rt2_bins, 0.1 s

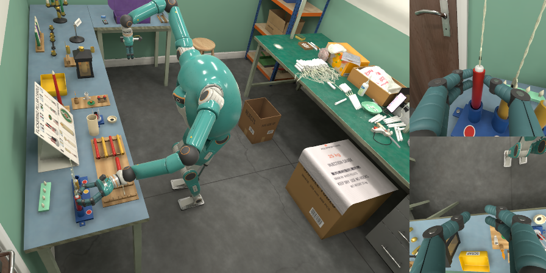R 359 -429 285, -8 -12 -99, 6 99 -12, 26, tips 0 -22 145, 12 21 146, -12 21 146. L 720 498 127, 95 31 -9, 32 -95 3, 16, tips 0 18 145, 12 -15 146, -12 -15 146. Base. Camera 605 1335 1260, -33 -66 -67, -94 32 14

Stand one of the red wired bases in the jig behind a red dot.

0 128 128 128 128 128 128 203 128 128 128 128 128 128 128 128 128 128 128 122 128 128 128 253 128 128 128 128 128 128 128 128 128 128 128 128
